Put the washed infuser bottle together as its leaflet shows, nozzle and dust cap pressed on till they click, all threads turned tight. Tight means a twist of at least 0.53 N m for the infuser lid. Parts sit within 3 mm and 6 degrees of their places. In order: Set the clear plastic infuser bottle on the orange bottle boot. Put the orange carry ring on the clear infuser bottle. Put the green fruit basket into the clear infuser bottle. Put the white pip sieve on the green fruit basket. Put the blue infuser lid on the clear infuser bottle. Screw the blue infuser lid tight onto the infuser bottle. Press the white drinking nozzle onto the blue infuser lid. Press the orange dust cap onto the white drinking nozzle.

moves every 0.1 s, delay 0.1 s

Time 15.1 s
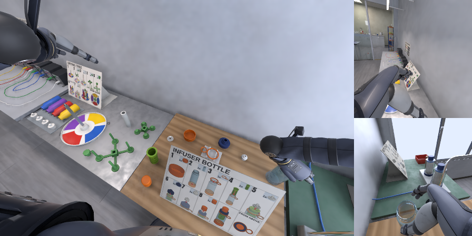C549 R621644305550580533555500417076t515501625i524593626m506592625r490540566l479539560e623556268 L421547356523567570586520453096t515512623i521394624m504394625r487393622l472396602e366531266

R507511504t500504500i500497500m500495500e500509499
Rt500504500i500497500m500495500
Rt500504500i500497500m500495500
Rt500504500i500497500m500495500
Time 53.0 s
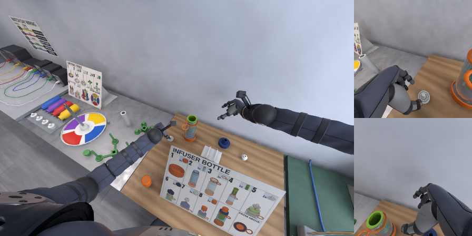C549 R555623365443577528544500590049t515503625i515590626m506544574r490540566l478539559e621565271 L481673366536592517543500410026t515482625i515425626m506457574r490460566l478461560e417628277

R513501497501500503500 L499500500
hold
hold
hold
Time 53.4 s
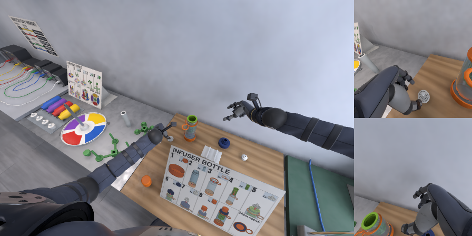C549 R560623364440574529544500590049t515503625i515590626m506544574r490540566l478539559e624566266 L481673366536592517543500410026t515482625i515425626m506457574r490460566l478461560e418628277

L503507502t500494500i500505500
L506514503i500506500
L508517503t500494500i500506500
L507518503t500495500i500506500
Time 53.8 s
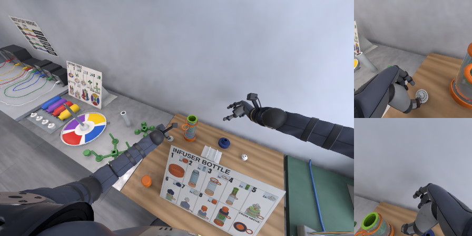C549 R560623364440574529544500590049t515503625i515590626m506544574r490540566l478539559e624566266 L482677367536592517543500410019t515477625i515430626m506457574r490460566l478461560e420629277

L507518503t500495500i500506500
L505515503t500495500i500506500
L503508501t500495500i500506500
Lt500495500i500506500
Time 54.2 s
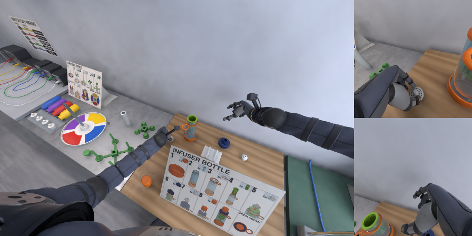C549 R560623364440574529544500590049t515503625i515590626m506544574r490540566l478539559e624566266 L485684369536592517543500410010t515472625i515436626m506457574r490460566l478461560e425630277

Lt500495500i501507500
Lt500495500i501507500
L500500500t500495500i501507500
Lt500497499i500504499
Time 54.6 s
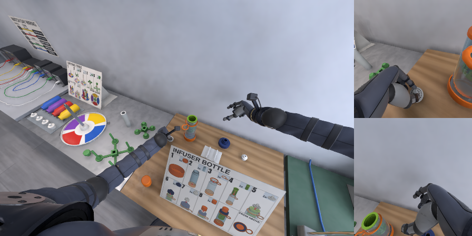C549 R560623364440574529544500590049t515503625i515590626m506544574r490540566l478539559e624566266 L485684368536592517543500410002t515467625i516443627m506457574r490460566l478461560e425630277

Lt500493498i501508497m500500499r500500499l501500499
Lt501488496i502511495m500500497r500500497l501500497
Lt501487495i502512495
Lt501486496i502513496m500500497r500500497l501500497
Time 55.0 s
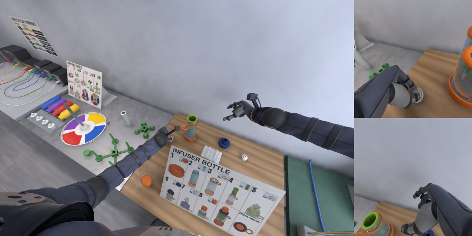C549 R560623364440574529544500590049t515503625i515590626m506544574r490540566l478539559e624566266 L485685368536592517543500410001t515466625i516444626m506457572r490460564l479461558e425630277

Li502513496m500500497r500500497l501500497
L500499500m500500497
L500490500m500500497r500500497l500500498
L500479500m500500497r500499497l500500498e492496505
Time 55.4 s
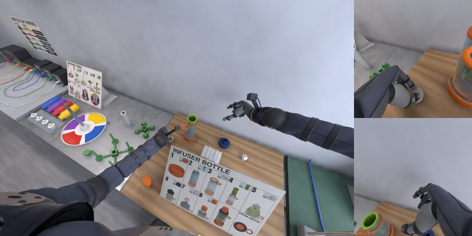C549 R560623364440574529544500590049t515503625i515590626m506544574r490540566l478539559e624566266 L485684368536592517543500410000t515465625i516444626m507456569r490460561l479461555e425630277

L499467500500503500500
L499457501499505500500m500500497r500499498l500499498
L500452501499506500500
L501451500500506500500
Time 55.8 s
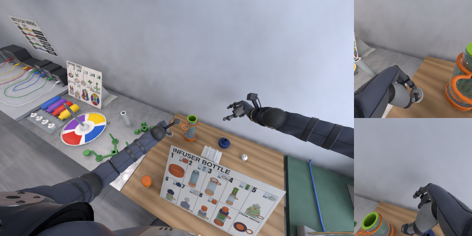C549 R560623364440574529544500590049t515503625i515590626m506544574r490540566l478539559e624566266 L485668369536592515539500408000t515465625i516444626m507456565r490459558l479460552e420628280

L502450501500506500500t502487496m500499498r500499499l500499499e489488516
L505450501500507500500
L512453503500508500500
L519457504499508500500r499499499l500499499
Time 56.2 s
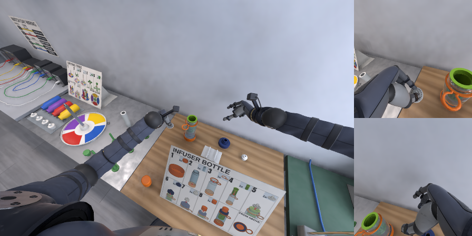C549 R560623364440574529544500590049t515503625i515590626m506544574r490540566l478539559e624566266 L487646369538592512529500404001t515465625i516444626m507455563r490458557l478459551e416623287

L531467505499508500500
L542479507500508500500
L547491507500508500500e532492521
L546498507500507500500
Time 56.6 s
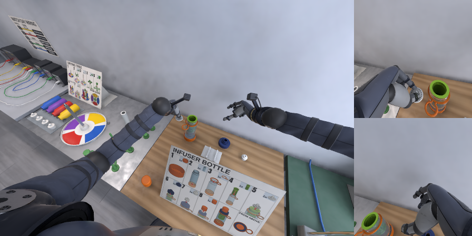C549 R560623364440574529544500590049t515503625i515590626m506544574r490540566l478539559e624566266 L502634371539592506517500402001t515465625i516444626m507455563r490458556l478458551e425619297

L537502506500505500500
L527503504501503500500
L515502502501502499500
hold
